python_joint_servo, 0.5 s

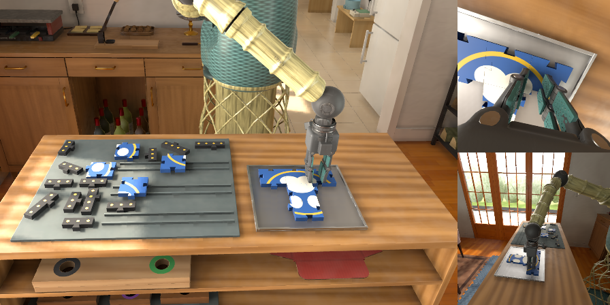R joints 110 -2 52 90 -65 -54 72, 687 202 36, 0 0 -100, -8 100 0, 28. Torso joints 682. Base. Camera 1681 -42 725, -85 -2 -53, -3 100 2
arm.servo_j([1.923, -0.030, 0.906, 1.579, -1.136, -0.939, 1.262])
arm.gripper.move(0.028)
torso.move(0.682)
base.move(0.000, 0.000, 0.000)

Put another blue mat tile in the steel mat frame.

arm.servo_j([1.938, -0.018, 0.920, 1.591, -1.133, -0.953, 1.264])
arm.gripper.move(0.067)
